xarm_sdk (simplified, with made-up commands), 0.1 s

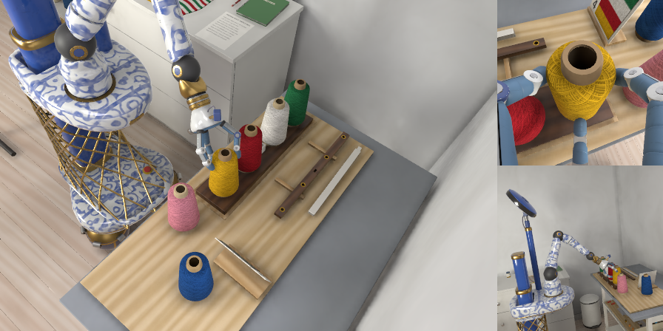R 607 32 955, 74 -25 -62, -55 -75 -36, 78, tips 0 -44 146, 36 24 147, -47 27 147. Base. Camera 1001 -424 1794, -32 48 -82, 76 65 8
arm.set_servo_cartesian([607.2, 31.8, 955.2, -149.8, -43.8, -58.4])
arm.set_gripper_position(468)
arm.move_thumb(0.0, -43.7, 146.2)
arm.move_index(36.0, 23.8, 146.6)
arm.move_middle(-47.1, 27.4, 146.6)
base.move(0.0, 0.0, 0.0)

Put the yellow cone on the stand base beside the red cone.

arm.set_servo_cartesian([607.1, 31.6, 954.3, -150.0, -43.7, -58.3])
arm.set_gripper_position(417)
arm.move_thumb(0.0, -44.8, 145.3)
arm.move_index(36.4, 21.1, 145.3)
arm.move_middle(-49.5, 28.8, 146.6)
base.move(-0.2, 0.0, 0.0)
